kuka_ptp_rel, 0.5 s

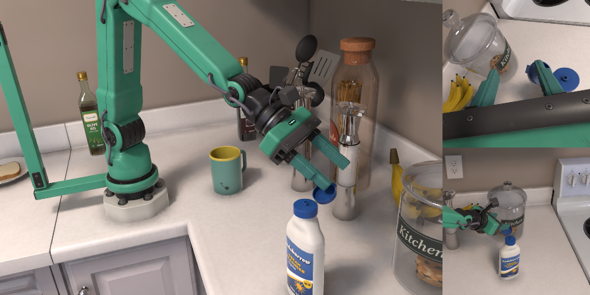R joints -39 9 120 -4 -171, 423 344 240, 64 52 -57, 56 -82 -12, 57. Camera 967 34 578, -89 20 -42, 25 97 -8

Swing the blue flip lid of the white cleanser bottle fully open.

PTP_REL {A1 1.49, A2 -8.97, A3 2.47, A4 6.50, A5 0.18}
GRIP(110.0)
